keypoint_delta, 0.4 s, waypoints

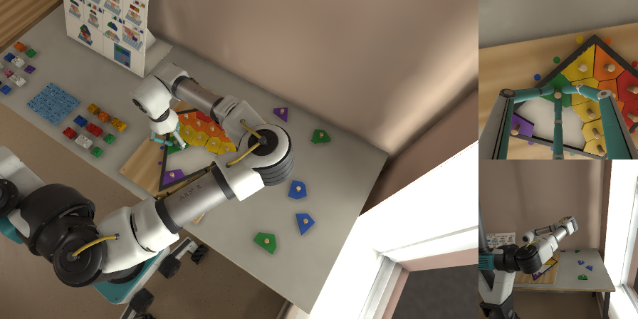R -232 910 466, 0 100 7, 95 -3 30, 19, tips 0 -16 199, 14 7 199, -14 8 199. Base. Camera 941, -1 92 40, 100 1 0

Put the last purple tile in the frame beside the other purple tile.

R507473502496501499504500503t500500500i501501500m499501500
